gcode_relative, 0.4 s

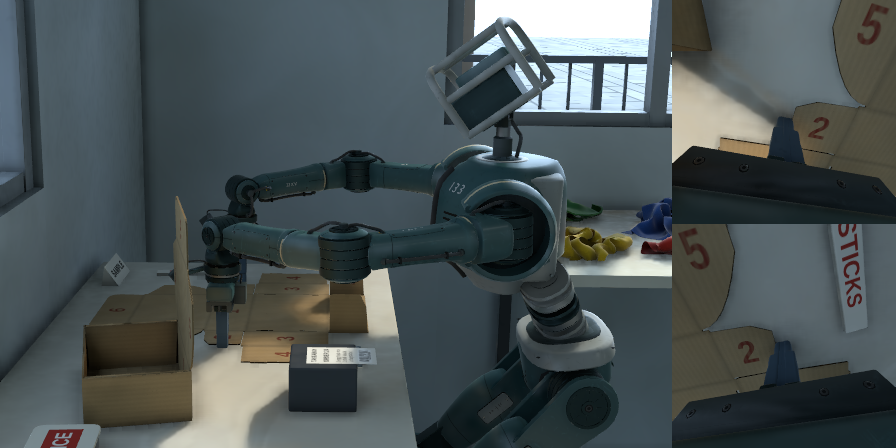R 569 -268 12, 1 0 -100, 2 -100 0, 0. L 563 156 12, 1 1 -100, 1 -100 -1, 0. Base. Camera 336 2011 668, 1 -97 -22, -100 -1 1

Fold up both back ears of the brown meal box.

T1 G91 G1 X-0.1 Y10.2 Z38.3
T2 G91 G1 X-0.1 Y-10.5 Z37.2
